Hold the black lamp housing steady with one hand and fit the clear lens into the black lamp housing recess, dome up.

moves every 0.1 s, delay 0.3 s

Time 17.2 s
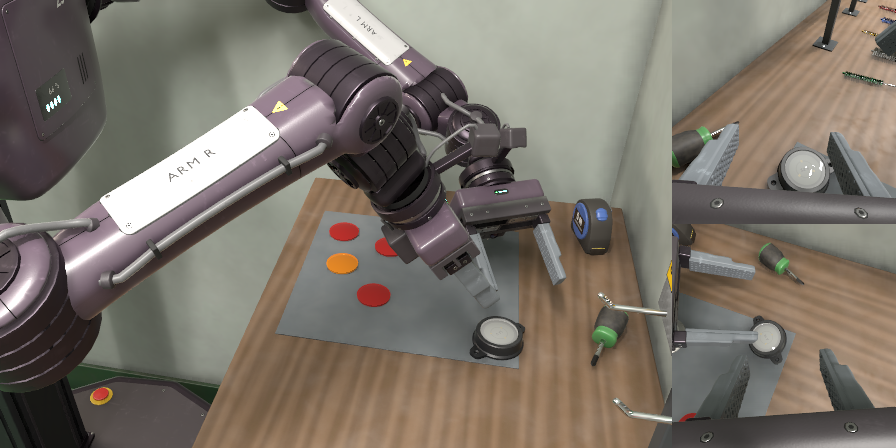C536 R535621392555583512522500402060e442579338 L555632406520545413402500478076e481569507

hold
hold
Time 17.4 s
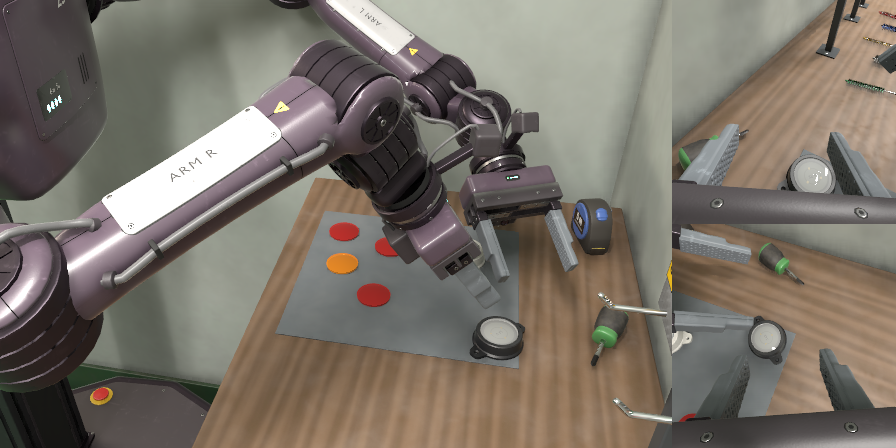C536 R535621392555583512522500402060e442579338 L557629406519546413402500478076e481568507

hold
hold
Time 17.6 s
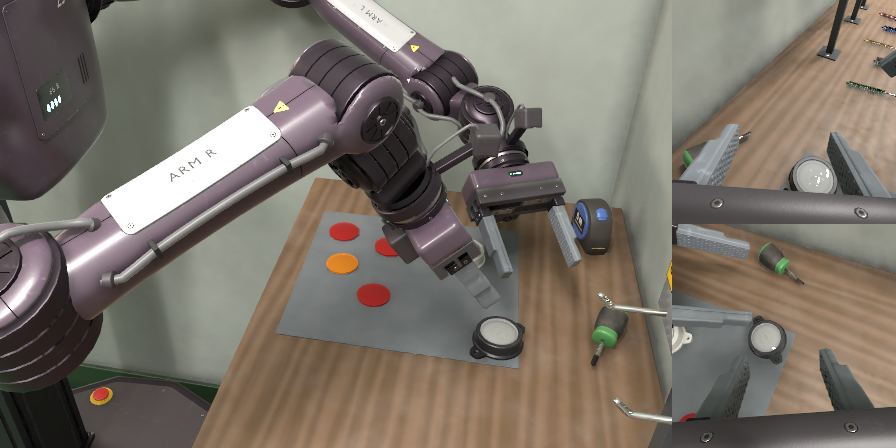C536 R535621392555583512522500402060e442579338 L557629406519546413402500478076e481568507

hold
L498499501
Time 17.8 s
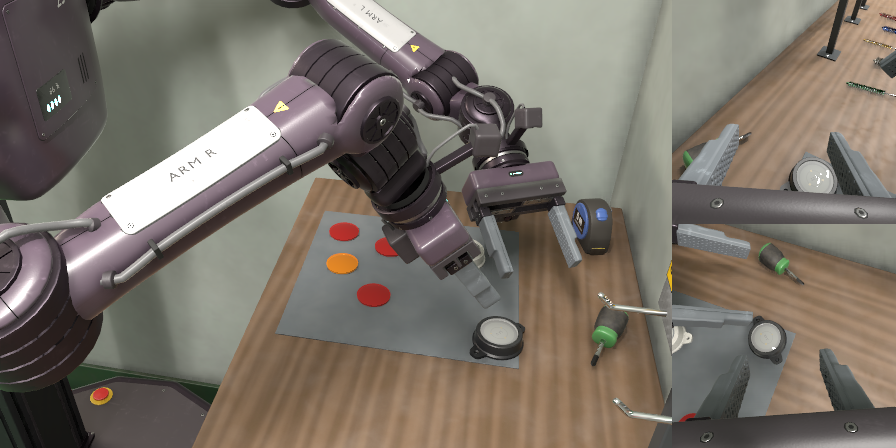C536 R535621392555583512522500402060e442579338 L557629406519546413402500478076e481568507

hold
hold
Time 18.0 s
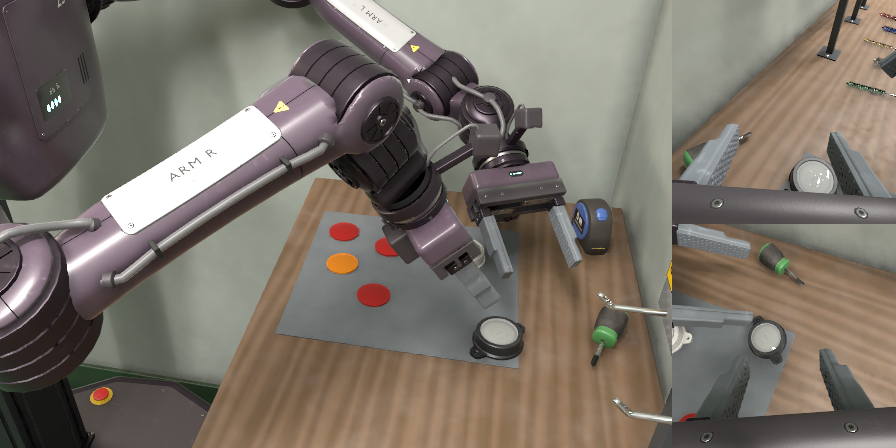C536 R535621392555583512522500402060e442579338 L557629406519546413402500478076e481568507

hold
hold
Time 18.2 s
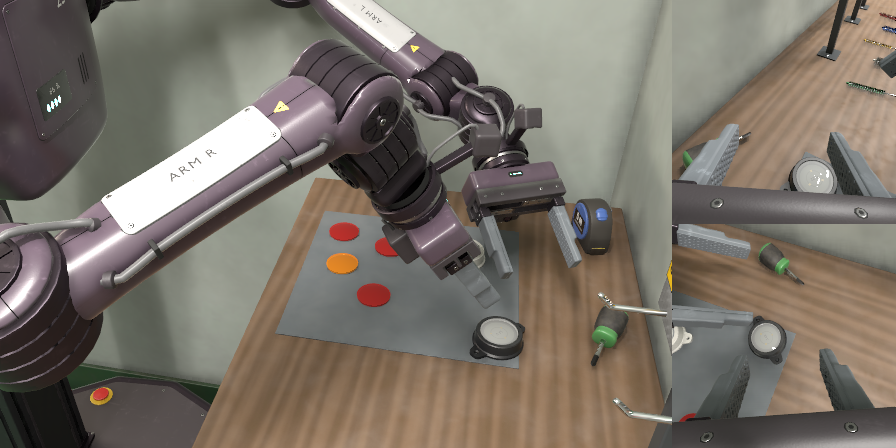C536 R535621392555583512522500402060e442579338 L557629406519546413402500478076e481568507

hold
hold
L498499501
done
